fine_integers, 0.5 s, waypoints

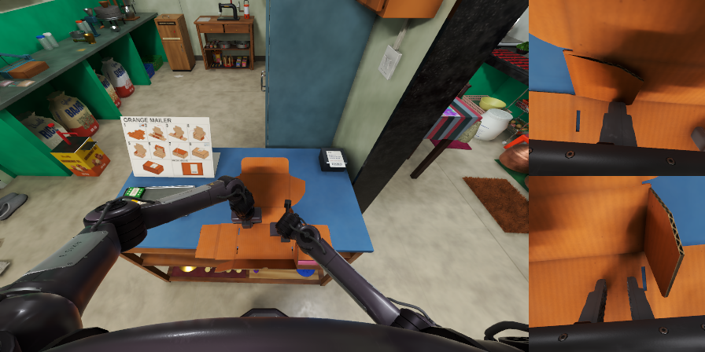R 464 -78 817, 32 0 -95, -1 -100 0, 25. L 496 58 825, 12 -7 -99, 1 -100 7, 0. Base. Head 0 50. Camera 131 -2 1578, 64 0 -77, 0 -100 0
46432,-7822,81738,30997,-165,5072,2499,49637,5782,82508,30654,168,1865,0,0,0,0,-15,8720

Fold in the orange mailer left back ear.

46314,-7774,81081,31007,-116,4955,2500,46080,6977,85076,30181,-700,4535,4,-3,-22,-3,-11,8718
